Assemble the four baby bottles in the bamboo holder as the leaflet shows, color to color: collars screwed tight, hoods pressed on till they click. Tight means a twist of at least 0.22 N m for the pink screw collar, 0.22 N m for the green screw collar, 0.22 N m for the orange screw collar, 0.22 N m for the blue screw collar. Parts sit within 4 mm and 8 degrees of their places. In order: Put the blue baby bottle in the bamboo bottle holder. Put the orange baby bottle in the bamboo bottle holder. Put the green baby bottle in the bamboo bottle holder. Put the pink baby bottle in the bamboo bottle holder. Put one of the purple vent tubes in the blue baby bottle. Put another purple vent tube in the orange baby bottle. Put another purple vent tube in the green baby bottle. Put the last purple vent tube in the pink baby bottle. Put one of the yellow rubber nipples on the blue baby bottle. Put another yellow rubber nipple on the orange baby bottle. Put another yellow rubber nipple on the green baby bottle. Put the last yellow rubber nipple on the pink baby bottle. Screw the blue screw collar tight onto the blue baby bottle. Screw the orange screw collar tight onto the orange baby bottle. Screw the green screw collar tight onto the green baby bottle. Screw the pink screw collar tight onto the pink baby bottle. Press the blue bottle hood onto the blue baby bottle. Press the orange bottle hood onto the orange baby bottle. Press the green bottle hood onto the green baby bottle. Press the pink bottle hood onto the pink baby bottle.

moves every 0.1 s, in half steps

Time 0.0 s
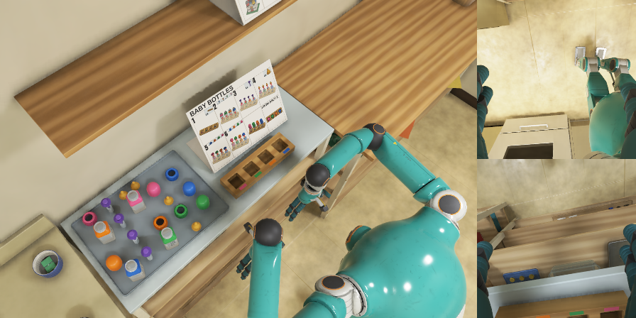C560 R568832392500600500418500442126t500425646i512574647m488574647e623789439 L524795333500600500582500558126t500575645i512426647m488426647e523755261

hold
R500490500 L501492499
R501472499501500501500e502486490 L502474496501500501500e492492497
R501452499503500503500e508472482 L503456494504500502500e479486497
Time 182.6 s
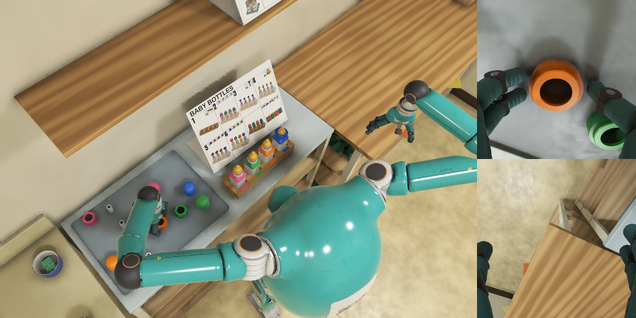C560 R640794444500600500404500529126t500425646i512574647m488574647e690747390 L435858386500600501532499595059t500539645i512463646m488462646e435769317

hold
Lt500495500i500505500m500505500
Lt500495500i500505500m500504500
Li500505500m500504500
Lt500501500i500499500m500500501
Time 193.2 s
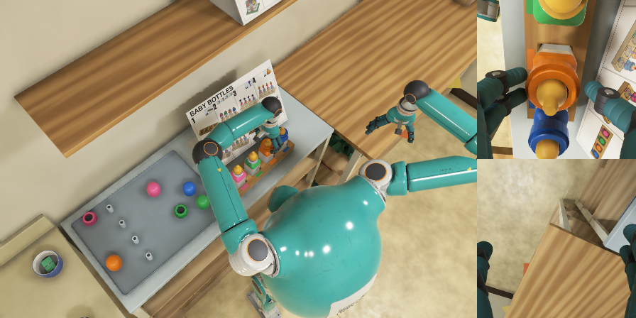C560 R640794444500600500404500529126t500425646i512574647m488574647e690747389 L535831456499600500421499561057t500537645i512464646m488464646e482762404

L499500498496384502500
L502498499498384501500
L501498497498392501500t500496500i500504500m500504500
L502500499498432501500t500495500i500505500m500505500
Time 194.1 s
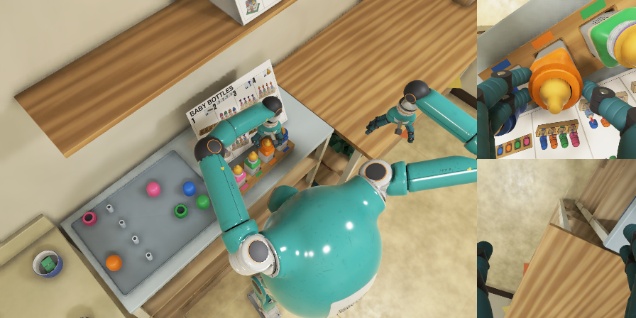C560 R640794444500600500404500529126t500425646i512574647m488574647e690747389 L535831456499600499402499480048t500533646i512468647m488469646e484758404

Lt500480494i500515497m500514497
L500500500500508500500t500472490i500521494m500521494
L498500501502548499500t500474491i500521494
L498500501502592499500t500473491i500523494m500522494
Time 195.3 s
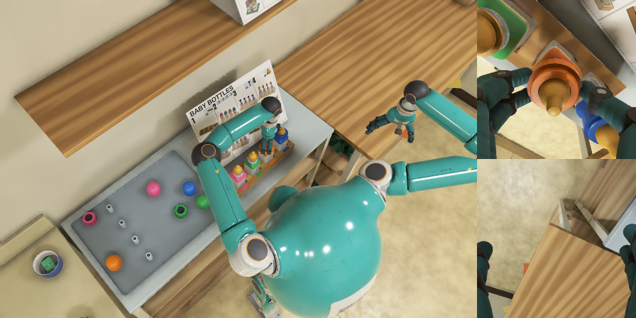C560 R640794444500600500404500529126t500425646i512574647m488574647e690747389 L536831457500600501524499597043t500530645i512469646m488470646e481766404

L501502502504618498500
L503502501504618498500
L502502499504616498500
L502502499504618498500
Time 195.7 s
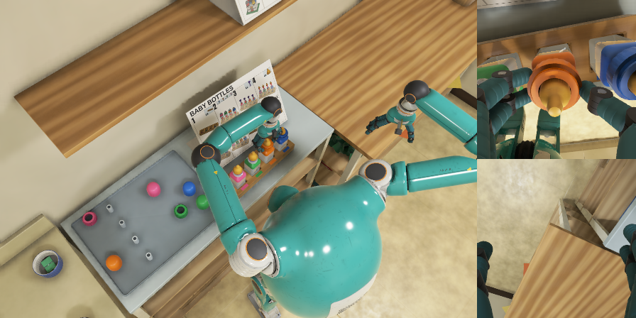C560 R640794444500600500404500529126t500425646i512574647m488574647e690747389 L536831457501600500590499543043t500530645i512469646m488470646e481769404

L502502499504618498500
L501502497502616499500
L501502497502616499500
L500502500503618496500
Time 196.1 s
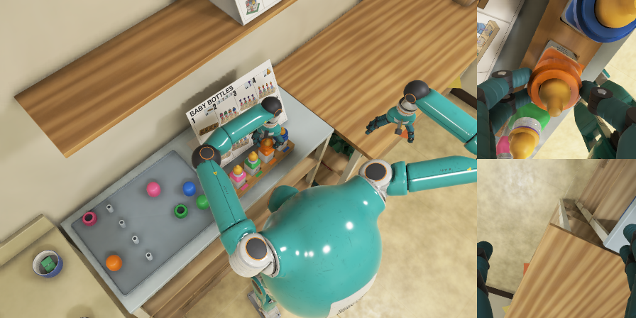C560 R640794444500600500404500529126t500425646i512574647m488574647e690747389 L536831456500600500590500457043t500530645i512469646m488470646e481771405

L499502498503616496500
L498502496501616497500
L499502498502618499500
L499502498502618499500
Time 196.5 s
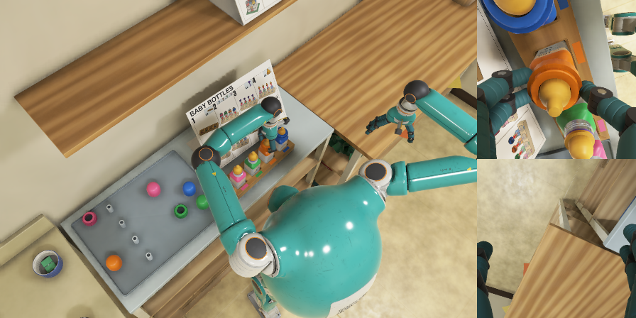C560 R640794444500600500404500529126t500425646i512574647m488574647e690747389 L536831456500600500524500403043t500530645i512469646m488470646e481773405

L499502498501618497500
L497502499501608497500
L497500499500568500500
hold
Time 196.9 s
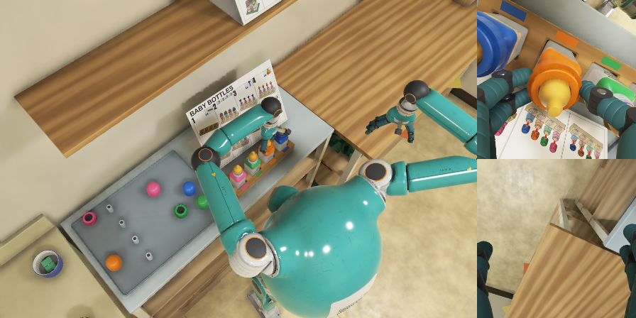C560 R640794444500600500404500529126t500425646i512574647m488574647e690747389 L536831456500600500462500407043t500530645i512469646m488470646e481774405

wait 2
Lt500486497i500512498m500511498
Lt500501500i500501500m500501500
Lt500501500i500499500m500499500
Lt500502500i500497500m500497500
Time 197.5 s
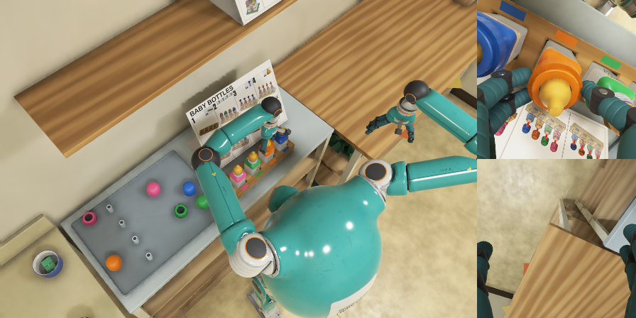C560 R640794444500600500404500529126t500425646i512574647m488574647e690747389 L536831456500600500462499407046t500532645i512468647m488469646e481774405

Lt500503500i500496500m500496500
Lt500505500i500496500m500495500
Li500496500
Li500498500m500498500
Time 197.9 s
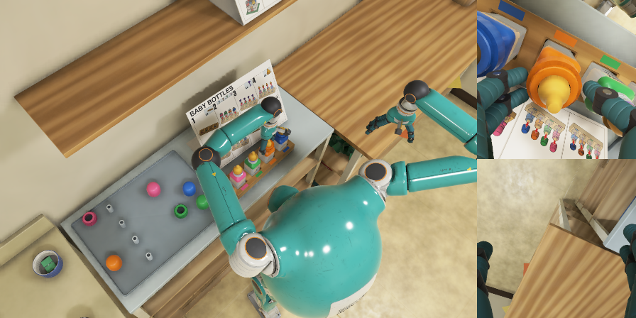C560 R640794444500600500404500529126t500425646i512574647m488574647e690747389 L536831456499600499462499407055t500536645i512464647m488464646e481774405

L502500499500476500500
L502500499498432501500
L501500502498400501500
L501500502498392501500
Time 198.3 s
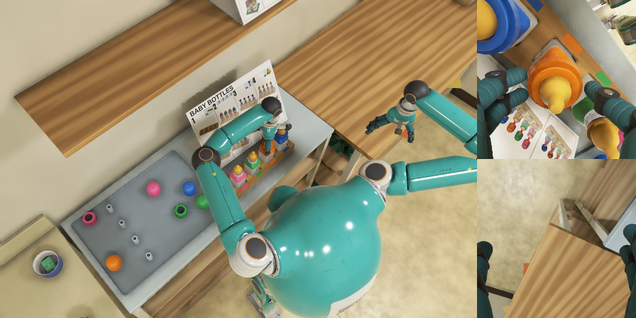C560 R640794444500600500404500529126t500425646i512574647m488574647e690747389 L536831456500600499506499400057t500537645i512463647m488464646e481773405

L501500502498390501500e499488498
L501500502498390501500
L501500502498388501500
L500500500496390502500
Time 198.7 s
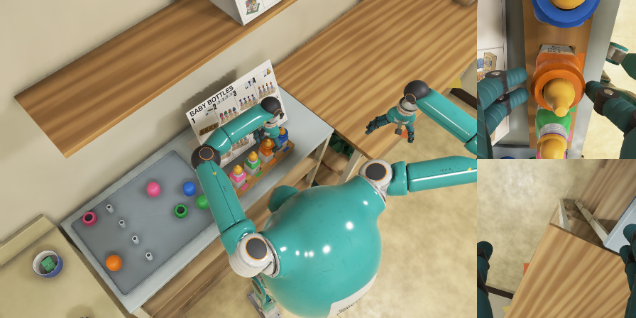C560 R640794444500600500404500529126t500425646i512574647m488574647e690747389 L536831456501600500578499437057t500537645i512463647m488464646e481771405

L501500502496390502500
L501500502498390501500
L501500502499388503500
L498500501497390504500
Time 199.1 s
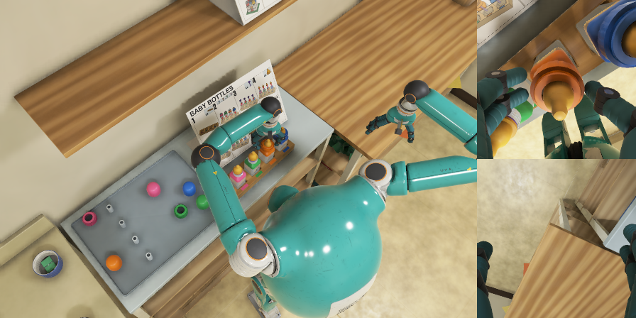C560 R640794444500600500404500529126t500425646i512574647m488574647e690747389 L536831457501600500599499517057t500537645i512463647m488464646e481769404

L500500500498392501500
L501500502498390501500
L498500501498388501500
L498500501498388501500
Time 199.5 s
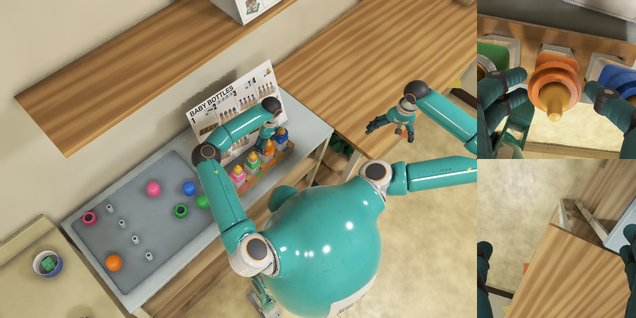C560 R640794444500600500404500529126t500425646i512574647m488574647e690747389 L536831457500600501553499585057t500537645i512463647m488464646e481767404

L498500501498390501500
L498500501496390502500
L499500498496390502500
L499500498498390501500
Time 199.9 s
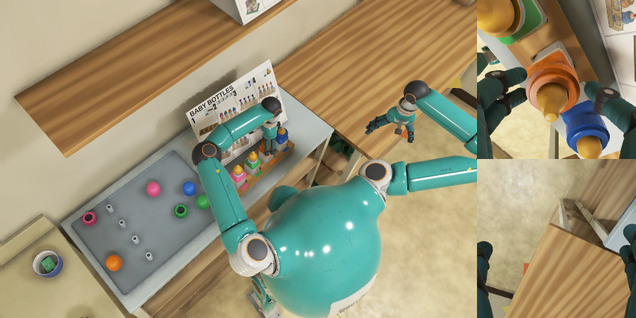C560 R640794444500600500404500529126t500425646i512574647m488574647e690747389 L536831457500600501473499596057t500537645i512463647m488463646e482765404

L499498498498414501500t500495500i500505500m500505500
L500500500498458501500
Lt500495500i500505500
L500500500t500495500i500505500m500505500
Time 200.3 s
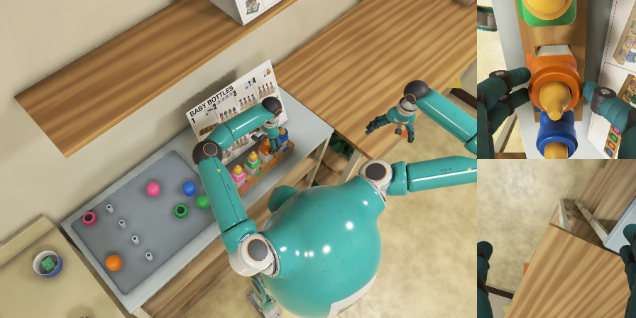C560 R640794444500600500404500529126t500425646i512574647m488574647e690747389 L535831457499600500438499578049t500533645i512467647m488467646e482764404

Lt500501500i500505500m500499500
Lt500501500i500505500
L500500500502526499500t500494499i500503499m500504499
L501502502502570499500t500482496i500509498m500512498
